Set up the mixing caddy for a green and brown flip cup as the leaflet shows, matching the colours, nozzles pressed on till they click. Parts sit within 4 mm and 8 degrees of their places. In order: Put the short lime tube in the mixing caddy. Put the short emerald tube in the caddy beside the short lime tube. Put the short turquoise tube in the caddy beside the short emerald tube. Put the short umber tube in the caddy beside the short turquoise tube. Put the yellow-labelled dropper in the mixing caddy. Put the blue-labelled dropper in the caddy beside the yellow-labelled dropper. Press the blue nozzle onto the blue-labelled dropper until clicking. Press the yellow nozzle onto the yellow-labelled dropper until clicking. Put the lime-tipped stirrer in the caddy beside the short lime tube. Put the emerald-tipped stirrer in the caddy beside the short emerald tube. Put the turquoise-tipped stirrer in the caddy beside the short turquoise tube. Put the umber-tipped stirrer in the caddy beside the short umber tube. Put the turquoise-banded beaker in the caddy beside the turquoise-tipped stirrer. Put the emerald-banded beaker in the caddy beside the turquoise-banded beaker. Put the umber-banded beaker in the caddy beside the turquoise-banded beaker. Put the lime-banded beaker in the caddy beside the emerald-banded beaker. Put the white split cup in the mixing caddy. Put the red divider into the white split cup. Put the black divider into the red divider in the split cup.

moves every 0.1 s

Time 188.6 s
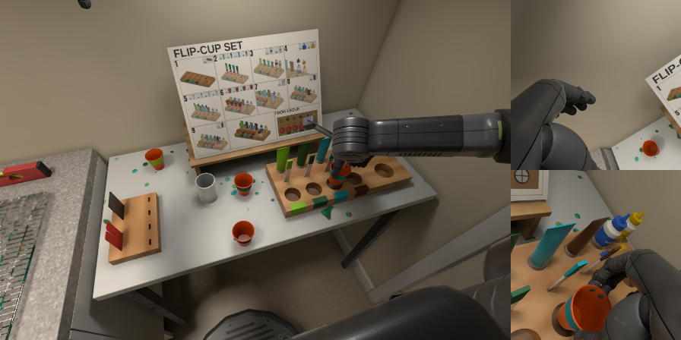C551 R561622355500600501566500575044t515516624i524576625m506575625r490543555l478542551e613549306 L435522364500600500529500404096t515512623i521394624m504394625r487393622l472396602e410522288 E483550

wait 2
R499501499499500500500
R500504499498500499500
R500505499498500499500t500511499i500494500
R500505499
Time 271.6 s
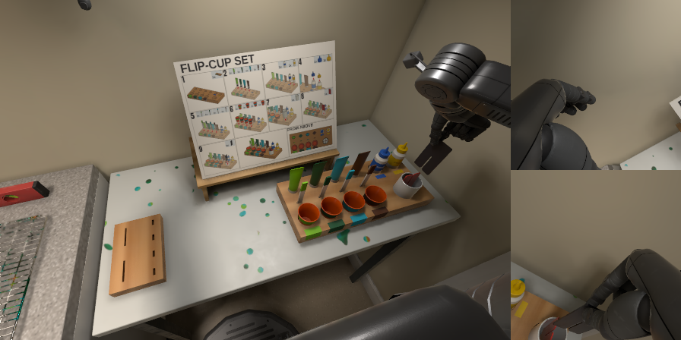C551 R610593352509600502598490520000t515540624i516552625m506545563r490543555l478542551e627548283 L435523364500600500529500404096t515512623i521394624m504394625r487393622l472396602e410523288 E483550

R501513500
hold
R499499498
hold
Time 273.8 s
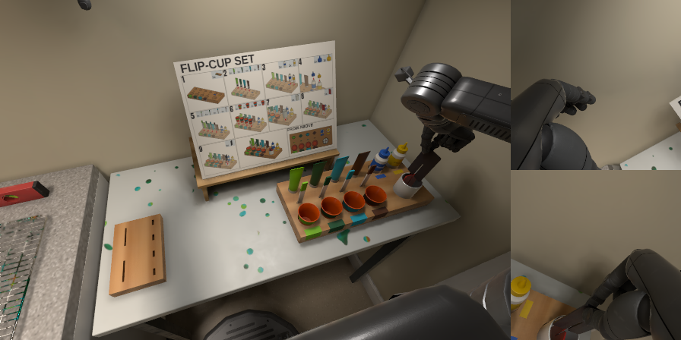C551 R610601353510599502598490515000t515540624i516552625m506545563r490543555l478542551e626549285 L435523364500600500529500404096t515512623i521394624m504394625r487393622l472396602e410523288 E483550

R500504495
R500502495
R500502495
R500502497t503511496i502490496
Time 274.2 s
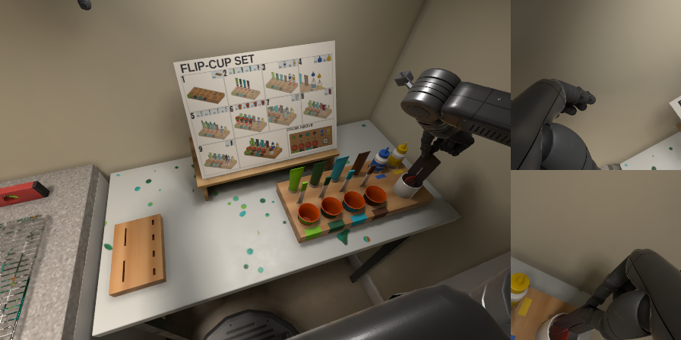C551 R610603352510599502598489515000t515540624i516552625m506545563r490543555l478542551e627549284 L435523364500600500529500404096t515512623i521394624m504394625r487393622l472396602e410523288 E483550

R499503498
R499503499
R499506498
R499511498
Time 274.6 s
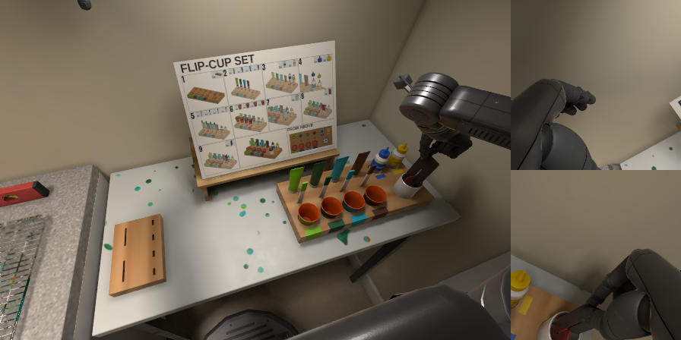C551 R610605352510599502598489515000t516541624i517553625m506545563r490543555l478542551e627549284 L435523364500600500529500404096t515512623i521394624m504394625r487393622l472396602e410523288 E483550

R499515498
R499514499
R499510499
R498507499
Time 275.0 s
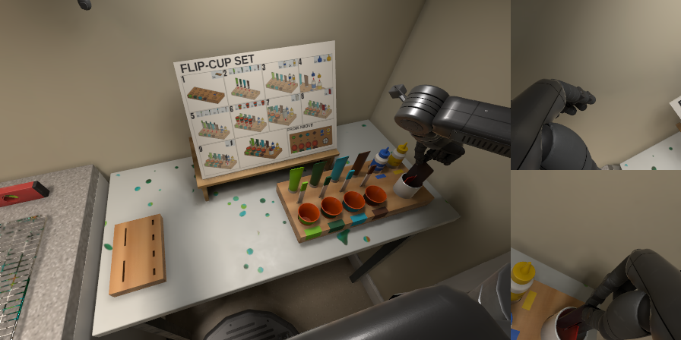C551 R610610352510599502598490515000t516541624i517553625m506545563r490543555l478542551e626550285 L435523364500600500529500404096t515512623i521394624m504394625r487393622l472396602e410523288 E483550

R498505498
R499505498
R499506499
R499511499
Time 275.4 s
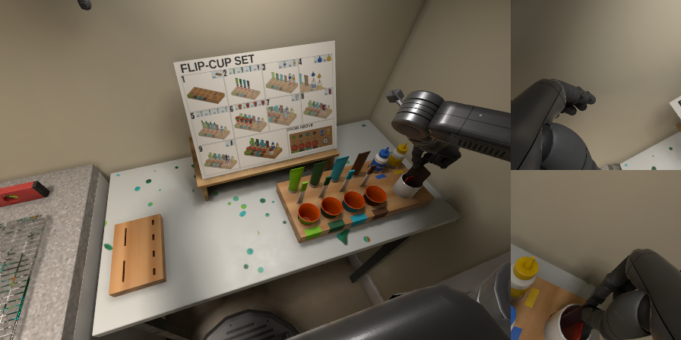C551 R609613351510599502598489515000t516541624i517553625m506545563r490543555l478542551e626550286 L435523364500600500529500404096t515512623i521394624m504394625r487393622l472396602e410523288 E483550

R500516499
R500519498500499500500
R499519499500498500500e499500504
R499514499500497500500
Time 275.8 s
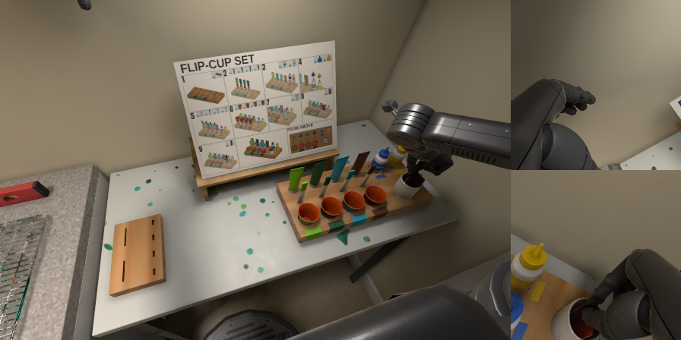C551 R609621351510599502598490516000t516541624i517553625m506545563r490543555l478542551e625551287 L435523364500600500529500404096t515512623i521394624m504394625r487393622l472396602e410523288 E483550

R499509499501497500500
R499504498
hold
hold
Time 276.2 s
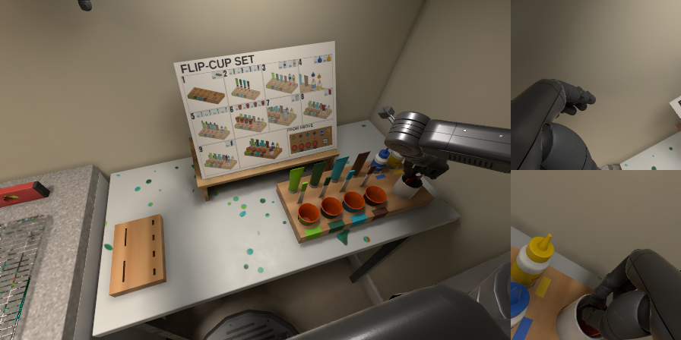C551 R609624352510599503598489519000t516541624i517553625m506545563r490543555l478542551e625552287 L435523364500600500529500404096t515512623i521394624m504394625r487393622l472396602e410523288 E483550

hold
hold
hold
R500499499
hold
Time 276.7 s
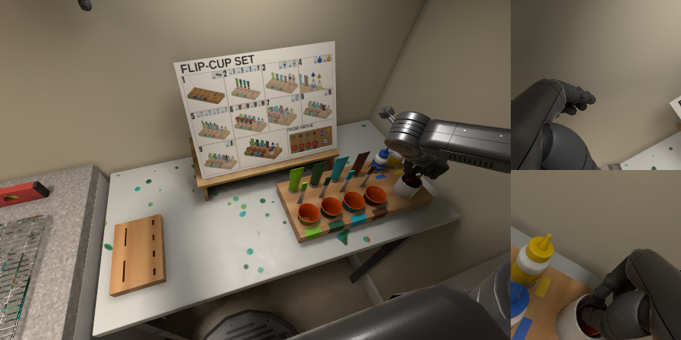C551 R609624352510599503598490519000t516541624i517553625m506545563r490543555l478542551e625552287 L435523364500600500529500404096t515512623i521394624m504394625r487393622l472396602e410523288 E483550

hold
Rt501505498i501494498
Rt500499500i500499500
Ri500501500
Rt500499500i500502500
Rt501498500i500502500
Rt500497500i499503500
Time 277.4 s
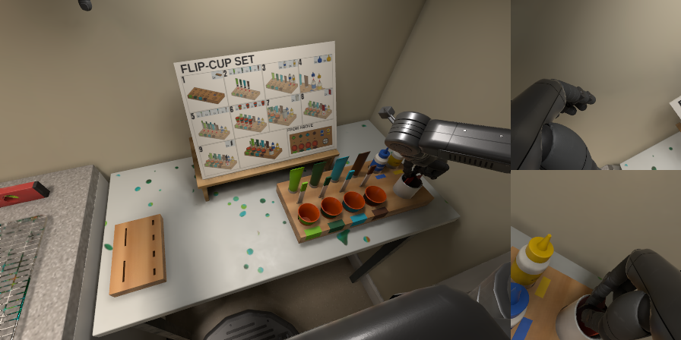C551 R609624352510599503598490519000t516538624i517555626m506545563r490543555l478542551e625552287 L435523364500600500529500404096t515512623i521394624m504394625r487393622l472396602e410523288 E483550

Rt500495500i499506500m500499504r500499504l501499503
Rt499496500l500499503
Rm500498505r500498507l501498506
Rm500500506r500499504l500499503
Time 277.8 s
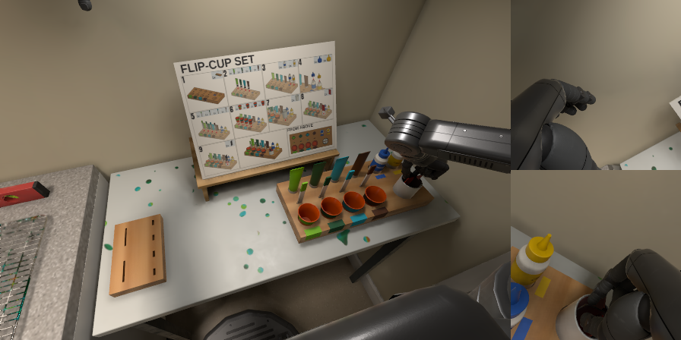C551 R609624352510599503598490519003t515534624i516560626m506543567r490541560l478540554e625552287 L435523364500600500529500404096t515512623i521394624m504394625r487393622l472396602e410523288 E483550

R500493498t500499500m500500505
R500484498i499500500m500501505r500500502l500500502
R503471497t500495500i499505500m500500502
R509460494t500489500i499510500m500500502r500500502
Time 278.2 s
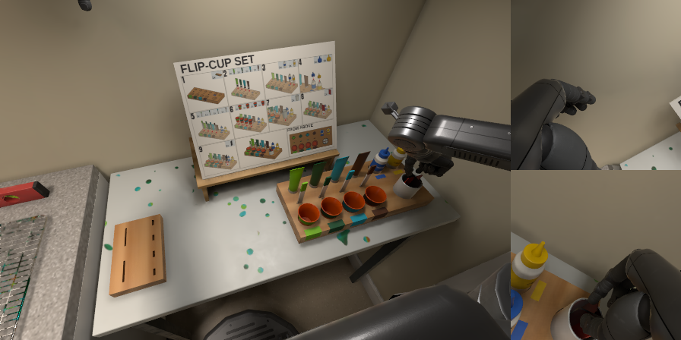C551 R610618351510599503598489519005t515532624i515562626m506544574r490540564l478539558e626551285 L435523364500600500529500404096t515512623i521394624m504394625r487393622l472396602e410523288 E483550

R518454489t500485500i500515500r500500502l501500501
R526452484l501500501
R531453482e513497463
R532455481l500500501e511500465
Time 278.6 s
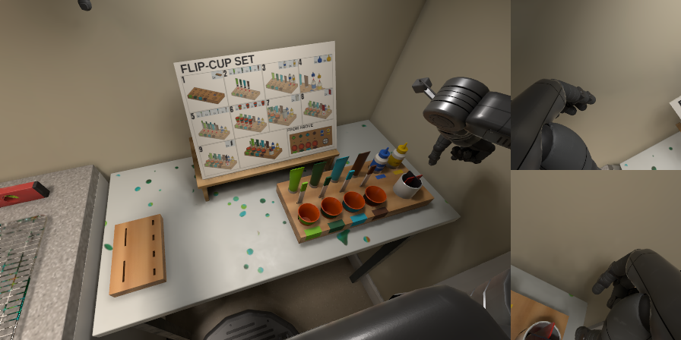C551 R619601346510599503598490519027t515518624i515576626m506543575r490540566l479539559e631548273 L435522364500600500529500404096t515512623i521394624m504394625r487393622l472396602e410523288 E483550

R527462484t500497500i500502500e508502472
R520470488t500492500i500507500e504501480
R511483493t500488500i500512500
R505492497t500490500
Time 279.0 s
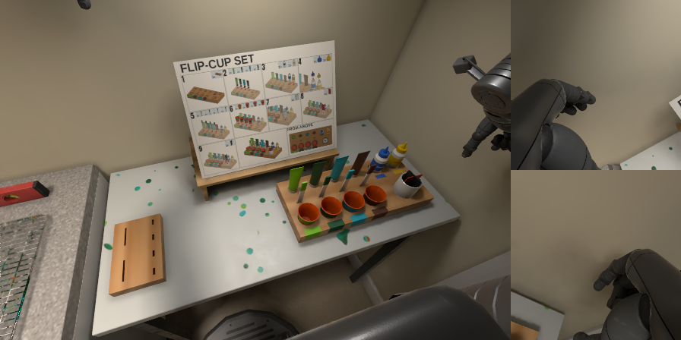C551 R628589342510599503598490518038t515510624i515584626m506543575r490540566l478539560e633548265 L435522364500600500529500404096t515512623i521394624m504394625r487393622l472396602e410523288 E483550

hold
hold
hold
hold
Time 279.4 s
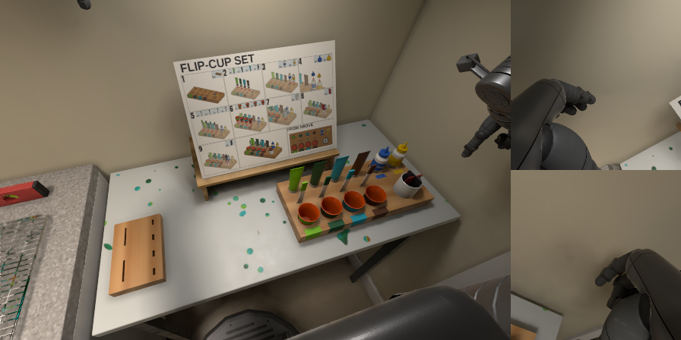C551 R628588341510599503598490519047t515504624i515589626m506543575r490540566l478539560e633548264 L435522364500600500529500404096t515512623i521394624m504394625r487393622l472396602e410523288 E483550

hold
hold
hold
hold
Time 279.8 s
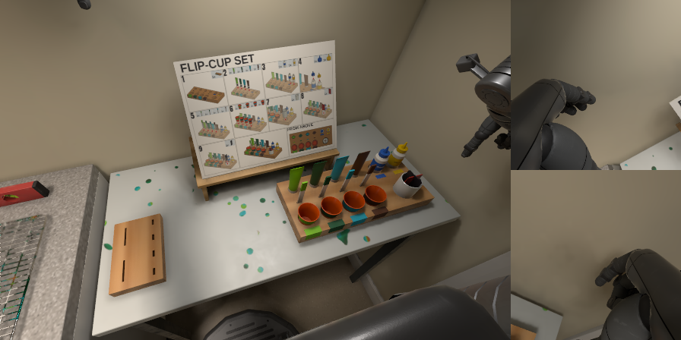C551 R628588341510599503598490518047t515504624i515589626m506543575r490540566l478539560e633548264 L435522364500600500529500404096t515512623i521394624m504394625r487393622l472396602e410523288 E483550

done
